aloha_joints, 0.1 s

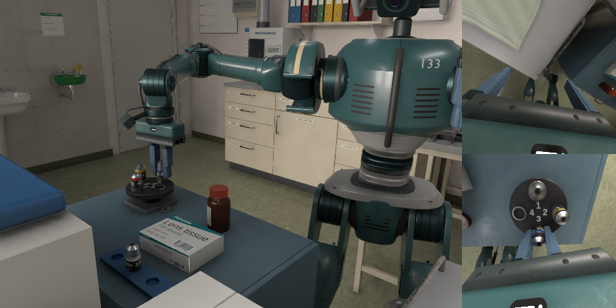R joints 65 104 -69 116 93 -84 22, 299 -489 72, 1 0 -100, -15 -99 0, 23. L joints 126 27 -105 80 -59 98 -129, 484 133 284, 0 0 -100, 0 -100 0, 110. Torso joints 428. Base. Camera 1029 -10 381, -88 -36 -30, -38 92 0
[2.198, 0.471, -1.836, 1.399, -1.033, 1.704, -2.251, 1.00, 1.134, 1.815, -1.210, 2.022, 1.629, -1.459, 0.379, 0.21, 0.428, 0.000, 0.000, 0.000]

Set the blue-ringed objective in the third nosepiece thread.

[2.198, 0.471, -1.836, 1.400, -1.033, 1.704, -2.251, 1.00, 1.108, 1.822, -1.191, 2.021, 1.639, -1.444, 0.888, 0.17, 0.428, 0.000, 0.000, 0.000]
